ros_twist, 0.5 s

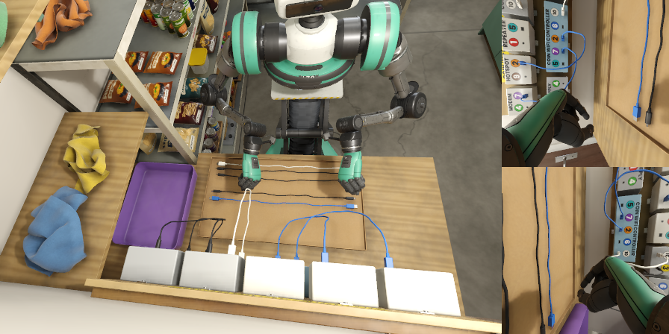R 442 -232 112, 41 -60 -69, 85 52 5, 0, tips 16 37 123, 17 56 123, 6 43 73, -10 40 65, -21 39 59. L 455 172 158, 43 57 -70, -84 53 -9, 3, tips 16 -33 123, 16 -59 124, 6 -43 74, -10 -40 66, -21 -39 59. Base. Camera 770 -41 1034, -40 -16 -90, -9 99 -14

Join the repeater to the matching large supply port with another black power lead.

right_twist: {linear: {x: -0.092, y: -0.130, z: -0.074}, angular: {x: 0.02, y: 0.06, z: -0.72}}
right_gripper: {position: 0.008}
right_thumb: {thumb_x: -0.002, thumb_y: -0.012, thumb_z: 0.002}
right_index: {index_x: -0.002, index_y: 0.015, index_z: 0.004}
right_middle: {middle_x: 0.000, middle_y: 0.000, middle_z: 0.000}
right_ring: {ring_x: 0.000, ring_y: 0.000, ring_z: 0.002}
right_little: {little_x: 0.000, little_y: 0.000, little_z: 0.000}
left_twist: {linear: {x: -0.104, y: -0.002, z: -0.132}, angular: {x: 0.01, y: 0.08, z: 0.68}}
left_gripper: {position: 0.007}
left_thumb: {thumb_x: -0.003, thumb_y: 0.024, thumb_z: 0.010}
left_index: {index_x: -0.005, index_y: -0.027, index_z: 0.011}
left_middle: {middle_x: 0.000, middle_y: 0.000, middle_z: 0.004}
left_ring: {ring_x: 0.001, ring_y: 0.000, ring_z: 0.003}
left_little: {little_x: 0.000, little_y: 0.001, little_z: 0.003}
cmd_vel: {linear: {x: 0.000, y: 0.000}, angular: {z: 0.000}}
